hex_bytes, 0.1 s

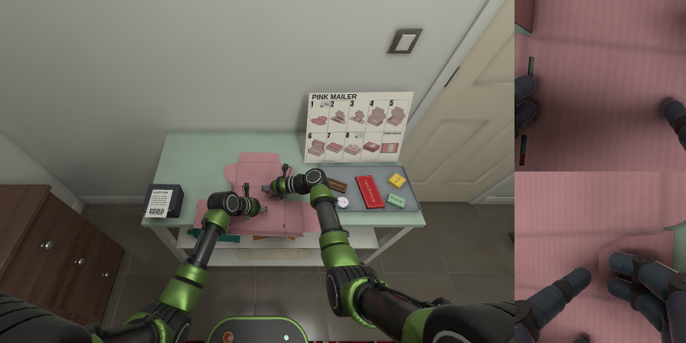R 56 859 514, -32 88 34, 94 32 7, 13, tips 0 -16 146, 12 15 146, -12 12 146. L -36 871 439, -3 92 38, 100 4 -2, 104, tips 0 61 145, 12 -60 146, -12 -61 146. Base. Head 0 54. Camera 891, 0 81 58, 100 0 0

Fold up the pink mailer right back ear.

800800800800800800DFF80080080080080080080080F801800800800800800800283800800800800800800800800800800800800800800
